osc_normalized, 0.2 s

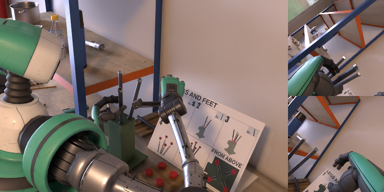R 532 -124 345, 53 47 -70, 58 41 71, 44, tips 15 17 124, 24 76 125, 6 76 125, -10 40 67, -21 39 60. L 428 -3 303, 98 -18 13, -15 -97 -18, 30, tips 15 -24 124, 24 -69 125, 6 -69 125, -10 -40 63, -21 -39 57. Base. Camera -284 -741 897, 66 58 -48, 66 -75 1

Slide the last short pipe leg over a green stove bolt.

[0.000, 0.000, 0.000, 0.000, 0.000, 0.000, 0.07, 0.000, 0.000, 0.000, 0.000, 0.000, 0.000, 0.000, 0.000, 0.000, 0.000, 0.000, 0.000, 0.000, 0.000, 0.000, 0.000, 0.000, 0.000, 0.000, 0.000, 0.000, 0.37, 0.000, 0.000, 0.000, 0.000, 0.000, 0.000, 0.000, 0.000, 0.000, 0.001, 0.001, 0.007, -0.001, 0.003, 0.008, 0.000, 0.000, 0.000]
